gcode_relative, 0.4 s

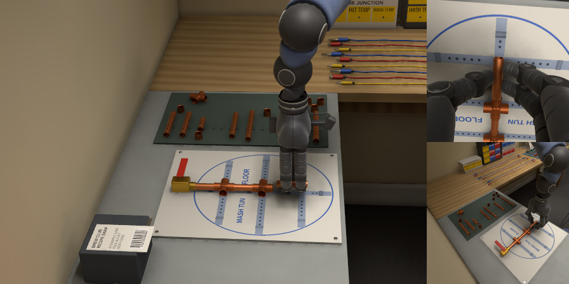R 606 16 40, -1 -2 -100, -47 88 -1, 9, tips 0 -16 176, 15 15 178, -15 15 177. Base. Camera -18 1129 913, 51 -68 -52, -82 -58 -5

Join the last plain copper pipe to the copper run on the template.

G91 G1 X-0.5 Y0.5 Z-5.8 A0.0 B0.0 C0.0 S0.0
